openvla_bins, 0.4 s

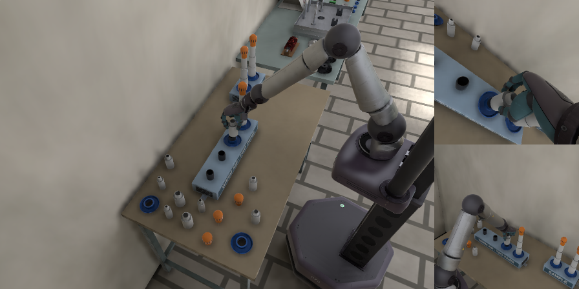R 66 -80 1334, 6 64 77, -91 -28 31, 32, tips 13 22 124, 24 66 125, 5 70 126, -10 43 56, -22 42 51. Base. Camera 1884, -6 -64 -77

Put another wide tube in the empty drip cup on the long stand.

125 135 131 135 126 129 43 130 128 128 128 128 128 128 128 128 128 128 128 128 128 128 128 128 128
